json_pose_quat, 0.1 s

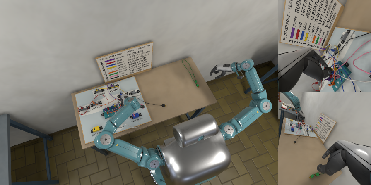R 474 -389 242, -4 31 -95, 75 64 18, 15, tips 15 26 124, 15 68 126, 7 44 74. L 521 304 159, -1 41 -91, -100 3 3, 4, tips 16 -33 124, 16 -59 126, 6 -45 63. Base. Camera 23 322 1356, 41 -12 -90, -33 -95 -2
{"right": {"position": [0.474, -0.389, 0.242], "rotation": [0.081, -0.403, -0.901, -0.135], "gripper": 0.015, "thumb": [0.015, 0.026, 0.124], "index": [0.015, 0.068, 0.126], "middle": [0.007, 0.044, 0.074]}, "left": {"position": [0.521, 0.304, 0.159], "rotation": [0.140, -0.677, 0.705, 0.157], "gripper": 0.004, "thumb": [0.016, -0.033, 0.124], "index": [0.016, -0.059, 0.126], "middle": [0.006, -0.045, 0.063]}, "base": [0.000, 0.000, 0.000]}

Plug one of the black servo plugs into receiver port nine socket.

{"right": {"thumb": [0.015, 0.025, 0.125]}, "left": {"position": [0.530, 0.336, 0.152], "rotation": [0.201, -0.675, 0.679, 0.207], "gripper": 0.000, "thumb": [0.017, -0.047, 0.119], "index": [0.017, -0.046, 0.121]}}
